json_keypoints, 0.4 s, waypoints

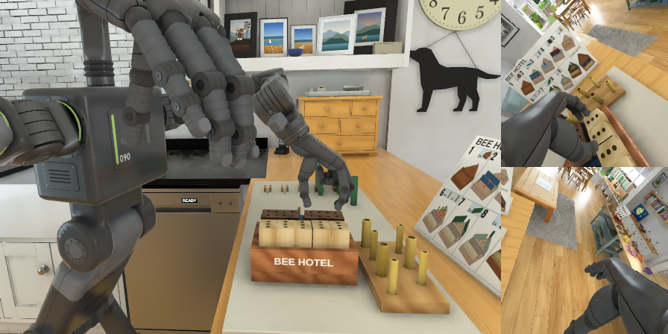R 457 -438 365, 0 0 -100, 97 -24 0, 96, tips 15 -12 123, 21 106 124, 4 106 125, -13 107 122, -28 104 102. L 517 -9 176, -2 2 -100, -99 -16 1, 44, tips 16 -17 125, 23 -76 126, 6 -77 125, -10 -40 67, -21 -39 60. Base. Camera 595 -672 404, -32 92 -23, 95 32 -2
{"right": {"points": [456.9, -437.4, 485.2, 400.2, -424.0, 365.4, 512.9, -451.4, 365.1], "thumb": [15.0, -12.0, 123.1], "index": [21.1, 105.7, 124.2], "middle": [4.0, 106.3, 125.3], "ring": [-12.5, 106.7, 121.6], "little": [-28.1, 104.4, 102.2]}, "left": {"points": [519.5, -11.1, 296.4, 485.6, -14.2, 176.9, 549.2, -4.0, 175.9], "thumb": [15.5, -16.9, 124.8], "index": [23.4, -76.0, 125.8], "middle": [6.1, -76.6, 125.5], "ring": [-9.9, -40.1, 66.5], "little": [-21.0, -39.3, 59.8]}, "base": [0.0, 0.0, 0.000]}

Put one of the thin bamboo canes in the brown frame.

{"right": {"points": [457.1, -437.6, 485.2, 400.3, -424.3, 365.3, 513.0, -451.7, 365.0]}, "left": {"points": [519.9, -11.7, 305.3, 486.3, -14.6, 185.8, 549.3, -4.4, 184.8], "thumb": [15.4, -17.1, 124.8], "index": [23.0, -76.4, 126.0], "middle": [6.2, -76.5, 125.5], "ring": [-9.9, -40.1, 66.7], "little": [-21.5, -39.4, 59.8]}}
